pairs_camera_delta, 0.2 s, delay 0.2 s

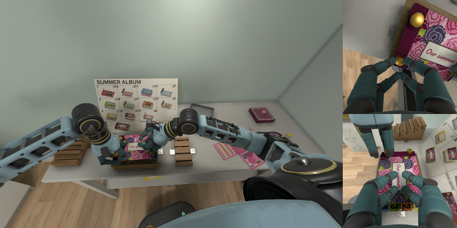R -113 119 514, -77 43 47, -2 -75 66, 8, tips 18 -12 131, 19 12 131, -19 11 131, -19 -12 131. L -217 172 485, 3 72 69, 92 -29 25, 11, tips 19 14 130, 19 -14 131, -19 -5 130, -19 4 130. Base. Head -20 49. Camera 566, 0 -66 -75

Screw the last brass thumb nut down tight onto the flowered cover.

R: position x=-1 y=+4 z=+5 rotation rx=-0.2 ry=+0.2 rz=-0.1 grip=-1 thumb thumb_x=+0 thumb_y=+0 thumb_z=+0 index index_x=+0 index_y=+0 index_z=+0 middle middle_x=+0 middle_y=-1 middle_z=+0 ring ring_x=+0 ring_y=+4 ring_z=-1 | L: position x=-6 y=+1 z=+0 rotation rx=-0.1 ry=+11.9 rz=+13.6 grip=-11 thumb thumb_x=+0 thumb_y=-29 thumb_z=-17 index index_x=+0 index_y=+42 index_z=-33 middle middle_x=+0 middle_y=+37 middle_z=-33 ring ring_x=+0 ring_y=-38 ring_z=-35 | base forward=+0 left=+0 turn_left=+0.0
